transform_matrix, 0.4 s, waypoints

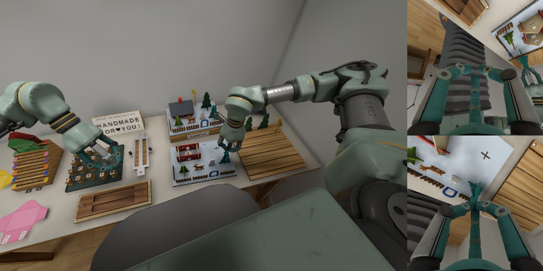R 388 -245 139, -2 2 -100, -18 -98 -1, 3, tips 0 -10 147, 8 4 146, -7 4 147. L 399 158 244, -43 -36 -83, 86 -44 -25, 14, tips 0 15 147, 13 -7 146, -13 -7 147. Base. Head -20 52. Camera 97 -26 670, 58 -21 -79, -34 -94 0
right matrix: 0.983 -0.181 -0.023 0.388 -0.181 -0.983 0.017 -0.245 -0.026 -0.013 -1.000 0.139; gripper: 0.003; thumb: 0.000 -0.010 0.147; index: 0.008 0.004 0.146; middle: -0.007 0.004 0.147
left matrix: 0.275 0.861 -0.428 0.399 0.822 -0.442 -0.360 0.158 -0.499 -0.253 -0.829 0.244; gripper: 0.014; thumb: 0.000 0.015 0.147; index: 0.013 -0.007 0.146; middle: -0.013 -0.007 0.147
base: 0.000 0.000 0.000
head: -0.349 0.907

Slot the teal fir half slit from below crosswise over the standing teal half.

right matrix: 0.984 -0.175 -0.013 0.388 -0.175 -0.984 0.021 -0.247 -0.016 -0.018 -1.000 0.110; gripper: 0.000; thumb: 0.000 -0.005 0.144; index: 0.006 0.001 0.145; middle: -0.005 -0.001 0.144
left matrix: 0.282 0.858 -0.428 0.398 0.822 -0.446 -0.353 0.158 -0.494 -0.253 -0.832 0.244; thumb: 0.000 0.016 0.146; index: 0.014 -0.008 0.147
base: 0.000 0.000 -0.001
head: -0.339 0.910
